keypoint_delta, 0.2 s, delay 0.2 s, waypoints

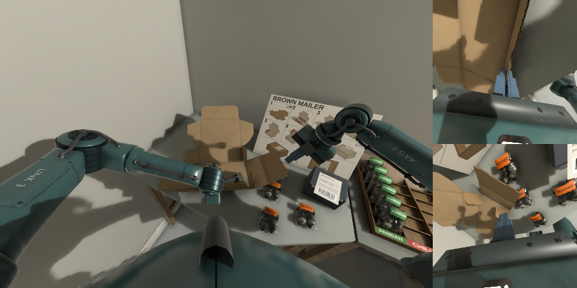R 257 383 334, -35 92 18, 59 36 -72, 0. L -14 511 290, 0 92 40, 3 40 -92, 3. Base. Head 0 43. Camera 561, 0 68 73, 100 0 0

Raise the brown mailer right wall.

R499500499476485530524515474 L499483491501513471499488529 B500500500
